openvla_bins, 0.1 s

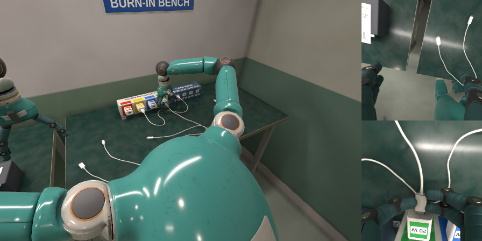R -84 -85 998, 2 74 67, -83 39 -41, 10, tips 0 -15 129, 12 13 130, -12 11 130. L -436 67 512, -1 79 61, 79 -37 49, 126, tips 0 75 145, 12 -74 147, -12 -74 147. Base. Camera 600, 2 -79 -62

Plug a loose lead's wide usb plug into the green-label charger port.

129 129 127 128 128 128 0 128 128 128 128 128 128 128 128 128 128 128 128 128 128 128 255 128 128 128 128 128 128 128 128 128 128 128 128
